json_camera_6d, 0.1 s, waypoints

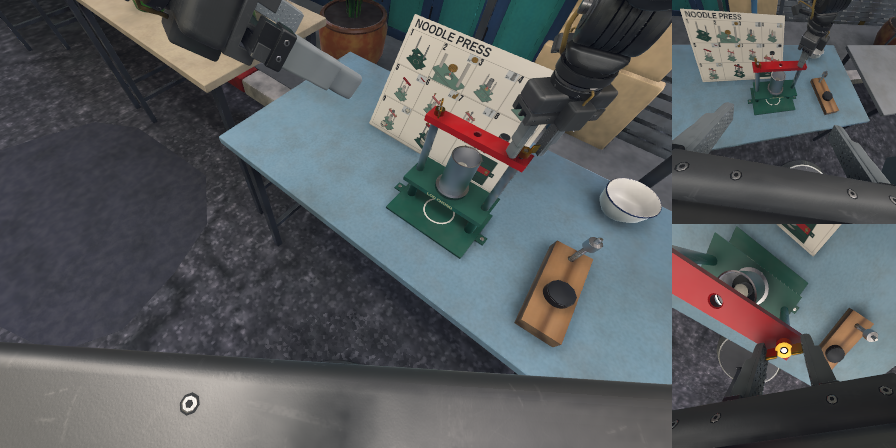R 327 -129 530, 0 52 86, 99 -9 6, 39. L -20 -162 282, 69 5 72, 45 75 -48, 110. Base. Camera 669, 0 -52 -85
{"right": {"position": [0.327, -0.129, 0.530], "rotation": [-0.110, -0.851, 0.513, 0.994, -0.093, 0.059], "gripper": 0.039}, "left": {"position": [-0.020, -0.162, 0.282], "rotation": [0.569, -0.654, -0.498, 0.451, 0.755, -0.477], "gripper": 0.110}, "base": [0.000, 0.000, 0.000]}

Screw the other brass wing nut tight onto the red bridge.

{"right": {"position": [0.326, -0.129, 0.530], "rotation": [0.383, -0.792, 0.477, 0.924, 0.328, -0.197], "gripper": 0.001}, "left": {"position": [-0.021, -0.162, 0.282], "rotation": [0.569, -0.654, -0.498, 0.451, 0.755, -0.477], "gripper": 0.110}, "base": [0.000, 0.000, 0.000]}
